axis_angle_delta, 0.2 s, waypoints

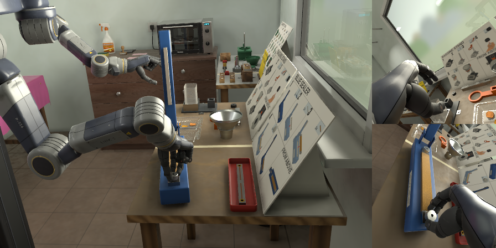R 492 -189 87, -1 -1 -100, 46 89 -1, 18, tips 15 29 124, 24 61 125, 6 62 124, -10 43 56, -22 42 51. L 459 377 220, 68 17 -71, -69 -17 -70, 47, tips 15 -16 124, 23 -77 126, 6 -78 126, -10 -40 66, -22 -39 59. Base. Camera 511 -1008 554, 3 93 -37, 100 -6 -7

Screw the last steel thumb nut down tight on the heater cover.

right position: 0.2 0.0 0.0; rotation: 0.00 -0.01 -1.00 27.2; gripper: 0.4; thumb: 0.1 1.4 -0.4; index: -0.1 -0.6 -0.1; middle: 0.0 -0.4 -0.1; ring: 0.0 0.0 0.0; little: 0.1 -0.1 0.1
left position: 0.0 0.1 -0.1; rotation: -0.08 0.98 -0.17 0.6; gripper: 4.6; index: 0.0 -0.1 0.0; middle: 0.0 0.1 -0.1; ring: 0.0 0.0 -0.1; little: 0.1 0.0 0.0
base: 0.1 0.1 0.0
